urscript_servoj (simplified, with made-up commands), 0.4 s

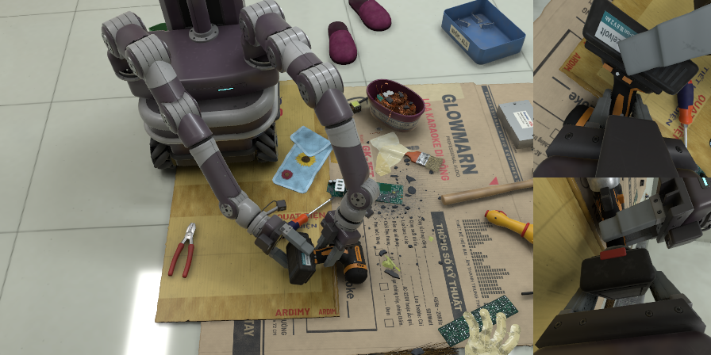R joints -35 83 37 17 149 31 -85, 593 251 98, 59 74 -31, -4 41 91, 80. L joints 26 85 -9 67 42 47 -121, 566 313 67, 20 -42 -88, -89 -45 1, 38. Torso joints 2. Camera 1331 278 1335, -63 -7 -77, -1 100 -9
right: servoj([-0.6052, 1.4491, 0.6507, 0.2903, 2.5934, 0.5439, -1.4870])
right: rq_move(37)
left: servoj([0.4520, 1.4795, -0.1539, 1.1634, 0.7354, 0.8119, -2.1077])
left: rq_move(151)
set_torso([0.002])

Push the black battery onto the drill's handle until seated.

right: servoj([-0.5930, 1.3903, 0.7116, 0.3085, 2.5983, 0.5628, -1.4999])
right: rq_move(65)
left: servoj([0.4509, 1.4840, -0.1561, 1.1556, 0.7277, 0.8260, -2.1010])
left: rq_move(177)
